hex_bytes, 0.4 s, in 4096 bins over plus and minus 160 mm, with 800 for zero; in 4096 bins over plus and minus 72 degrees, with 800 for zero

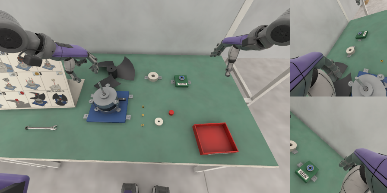R 301 328 392, 0 100 0, -15 0 99, 96, tips 15 -12 123, 21 106 124, 4 106 125, -13 107 122. L -219 329 331, 0 100 0, -66 0 -75, 52, tips 15 -13 124, 24 -80 125, 6 -80 125, -10 -40 66. Base. Head 4 55. Camera 537, 0 82 57, 100 0 0

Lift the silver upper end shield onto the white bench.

8008008008008008000008008008008008008008008008008008008008C67B083880080080074E800800800800800800800800800800800800800800800800800
